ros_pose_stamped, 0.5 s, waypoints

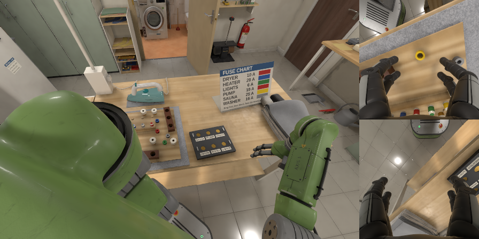R 512 -138 158, 0 0 -100, 0 100 0, 126, tips 18 -74 147, 18 74 147, -18 74 147, -18 -74 147. L 93 533 58, 0 -1 -100, -39 92 -1, 86, tips 18 50 147, 18 -52 147, -18 -50 147, -18 51 147. Base. Head 37 53. Camera 92 45 761, 48 37 -80, 60 -80 0
right_pose: {position: {x: 0.5116, y: -0.1377, z: 0.1575}, orientation: {x: 0.000, y: -1.000, z: 0.000, w: 0.001}}
right_gripper: {position: 0.1261}
right_thumb: {thumb_x: 0.0184, thumb_y: -0.0738, thumb_z: 0.1467}
right_index: {index_x: 0.0184, index_y: 0.0736, index_z: 0.1467}
right_middle: {middle_x: -0.0184, middle_y: 0.0736, middle_z: 0.1467}
right_ring: {ring_x: -0.0184, ring_y: -0.0736, ring_z: 0.1467}
left_pose: {position: {x: 0.0933, y: 0.5329, z: 0.0581}, orientation: {x: -0.199, y: 0.980, z: -0.003, w: 0.000}}
left_gripper: {position: 0.0860}
left_thumb: {thumb_x: 0.0185, thumb_y: 0.0504, thumb_z: 0.1468}
left_index: {index_x: 0.0184, index_y: -0.0516, index_z: 0.1470}
left_middle: {middle_x: -0.0184, middle_y: -0.0504, middle_z: 0.1465}
left_ring: {ring_x: -0.0184, ring_y: 0.0507, ring_z: 0.1467}
base: {forward: 0.0000, left: 0.0000, turn_left: 0.000}
head: {pan: 0.648, tilt: 0.920}

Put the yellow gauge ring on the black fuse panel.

right_pose: {position: {x: 0.5110, y: -0.1371, z: 0.1579}, orientation: {x: 0.000, y: -1.000, z: 0.000, w: 0.001}}
left_pose: {position: {x: 0.0943, y: 0.5329, z: 0.0262}, orientation: {x: -0.170, y: 0.985, z: -0.001, w: 0.003}}
left_gripper: {position: 0.0527}
left_thumb: {thumb_x: 0.0185, thumb_y: 0.0377, thumb_z: 0.1468}
left_index: {index_x: 0.0184, index_y: -0.0292, index_z: 0.1470}
left_middle: {middle_x: -0.0184, middle_y: -0.0274, middle_z: 0.1465}
left_ring: {ring_x: -0.0184, ring_y: 0.0275, ring_z: 0.1467}
base: {forward: 0.0000, left: -0.0001, turn_left: 0.000}
head: {pan: 0.647, tilt: 0.920}
